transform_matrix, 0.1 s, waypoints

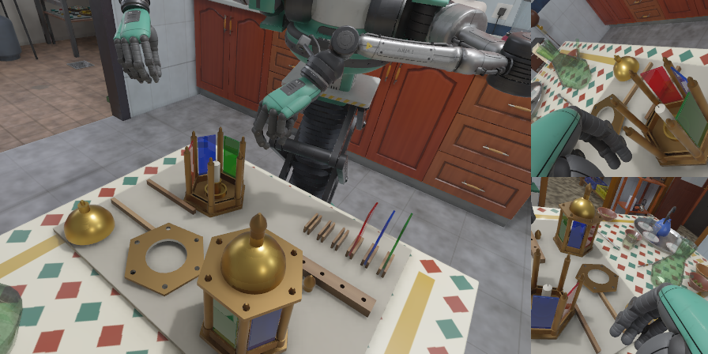R 453 -312 246, -2 27 -96, 89 44 10, 30, tips 15 24 124, 21 69 126, 4 69 125, -12 70 122, -28 72 109. L 473 1 186, 2 -2 -100, -77 64 -3, 23, tips 15 -27 125, 23 -65 125, 7 -66 125, -10 -40 66, -21 -39 60. Base. Camera 1015 194 515, -75 -28 -60, -41 91 10
right matrix: -0.447 0.894 -0.022 0.453 0.859 0.436 0.268 -0.312 0.249 0.101 -0.963 0.246; gripper: 0.030; thumb: 0.015 0.024 0.124; index: 0.021 0.069 0.126; middle: 0.004 0.069 0.125; ring: -0.012 0.070 0.122; little: -0.028 0.072 0.109
left matrix: -0.637 -0.771 0.016 0.473 -0.771 0.637 -0.025 0.001 0.009 -0.028 -1.000 0.186; gripper: 0.023; thumb: 0.015 -0.027 0.125; index: 0.023 -0.065 0.125; middle: 0.007 -0.066 0.125; ring: -0.010 -0.040 0.066; little: -0.021 -0.039 0.060
base: 0.000 0.000 0.000

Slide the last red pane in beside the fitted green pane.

right matrix: -0.446 0.894 -0.025 0.453 0.859 0.436 0.267 -0.311 0.250 0.097 -0.963 0.246; thumb: 0.015 0.025 0.124; ring: -0.012 0.071 0.122
left matrix: -0.806 -0.592 0.013 0.482 -0.592 0.805 -0.024 0.054 0.004 -0.027 -1.000 0.180; little: -0.021 -0.039 0.059
